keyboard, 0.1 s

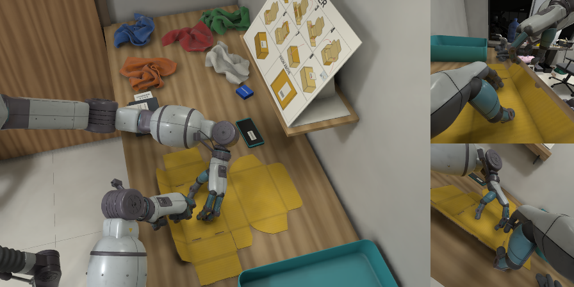R -127 1147 624, 6 100 2, 91 -6 41, 27, tips 24 26 134, 25 91 135, 8 54 93. L -61 1216 721, -54 78 -31, -36 12 92, 71, tips 29 -15 153, 30 -105 154, 8 -107 153. Base. Camera 1239, 0 78 63, 100 0 0

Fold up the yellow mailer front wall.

R> d11 r10 s20 k1 q4 x1 L> z4
